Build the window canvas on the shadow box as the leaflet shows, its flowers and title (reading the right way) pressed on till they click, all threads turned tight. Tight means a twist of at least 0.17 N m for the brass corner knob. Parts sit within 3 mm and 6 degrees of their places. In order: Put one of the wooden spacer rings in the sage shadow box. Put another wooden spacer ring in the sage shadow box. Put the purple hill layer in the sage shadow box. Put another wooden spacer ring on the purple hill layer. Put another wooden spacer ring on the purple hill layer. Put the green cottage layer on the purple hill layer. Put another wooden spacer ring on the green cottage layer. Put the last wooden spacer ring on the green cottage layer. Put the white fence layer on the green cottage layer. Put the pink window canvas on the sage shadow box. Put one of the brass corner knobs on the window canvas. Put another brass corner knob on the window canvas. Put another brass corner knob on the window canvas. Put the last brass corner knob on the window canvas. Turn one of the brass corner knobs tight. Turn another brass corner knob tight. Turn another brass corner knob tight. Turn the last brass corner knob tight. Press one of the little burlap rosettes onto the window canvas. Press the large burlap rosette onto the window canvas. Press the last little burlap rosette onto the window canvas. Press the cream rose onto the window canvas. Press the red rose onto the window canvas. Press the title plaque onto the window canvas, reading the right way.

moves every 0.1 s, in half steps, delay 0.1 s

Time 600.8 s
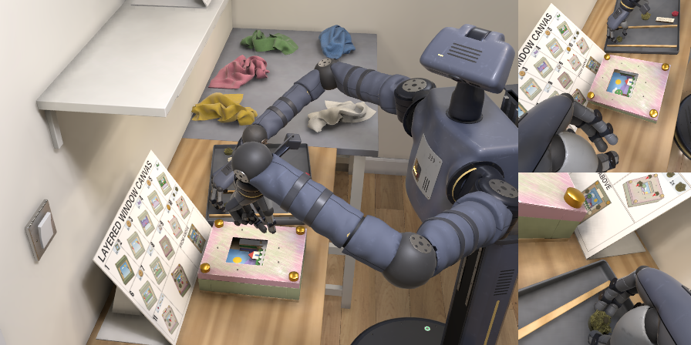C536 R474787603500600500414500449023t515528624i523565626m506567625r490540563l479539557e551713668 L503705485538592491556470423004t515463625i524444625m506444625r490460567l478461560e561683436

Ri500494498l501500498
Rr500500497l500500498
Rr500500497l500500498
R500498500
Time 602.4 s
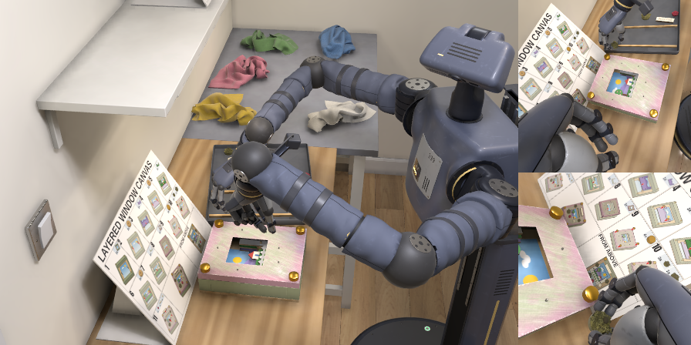C536 R478764572500600500414500450022t515528624i524564625m506566625r490543556l478542551e539706657 L503705485538592491556470423004t515463625i524444625m506444625r490460567l478461560e561683435

R518494361500502500500
R518494363e446502390
R518494367e454496384
R517492375
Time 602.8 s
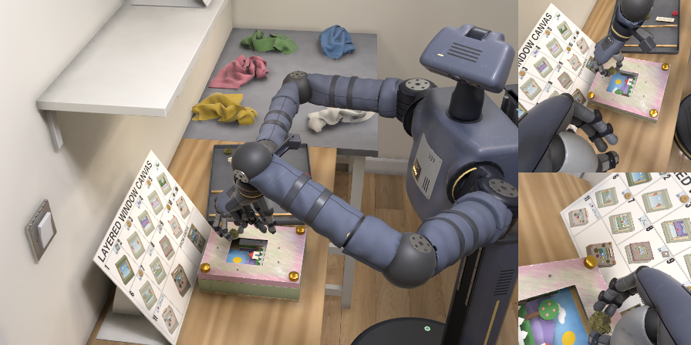C536 R481763542500600500413500451022t515528624i524564625m506566625r490543556l478542551e526707636 L503706485538592491556470423004t515463625i524444625m506444625r490460567l478461560e561683435

R516494399500502500500
R511496429
R507498464
hold
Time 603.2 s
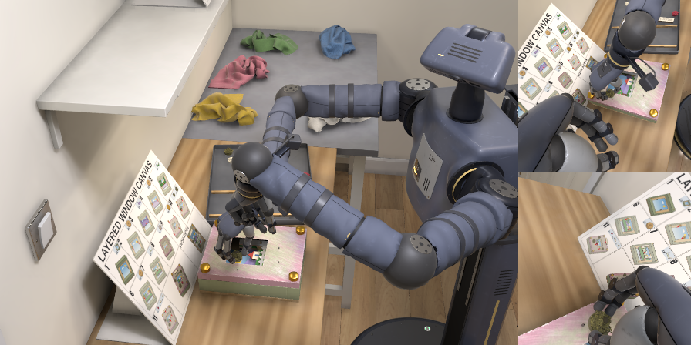C536 R484762523500600500413500451022t515528624i524564625m506566625r490543556l478542551e520707616 L503706485538592491556470423004t515463625i524444625m506444625r490460567l478461560e561683435

R500500502
hold
R500502500
R500510500
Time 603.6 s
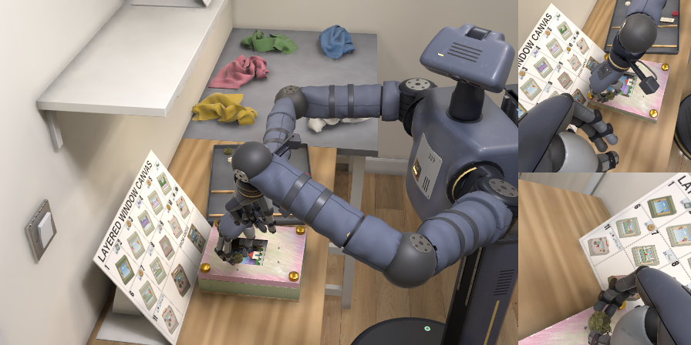C536 R484762523500600500413500451022t515528624i524564625m506566625r490543556l478542551e520708614 L503705485538592491556470423004t515463625i524444625m506444625r490460567l478461560e561683435

R498522500
R498528502
R500526502
R502520500
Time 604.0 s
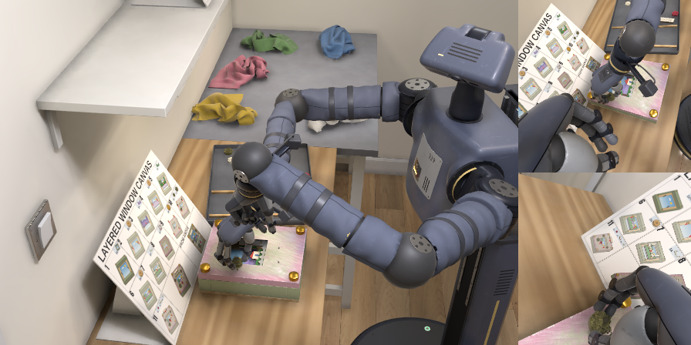C536 R484767523500600500413500451022t515528624i524564625m506566625r490543556l478542551e520710614 L503706485538592491556470423004t515463625i524444625m506444625r490460567l478461560e561683435

R500514500
R500510500
R500508500e500494502
R500506500e500494502
